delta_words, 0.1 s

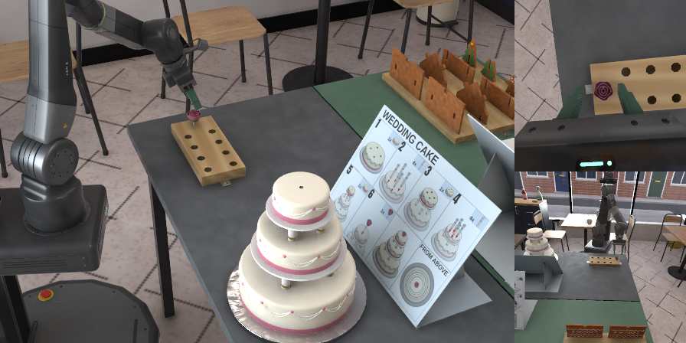R -173 1024 1716, 31 94 13, 37 1 -93, 56. Base. Camera 1913, 0 60 80, 100 0 0

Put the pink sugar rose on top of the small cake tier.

R down 2 near 1 tipaway 0
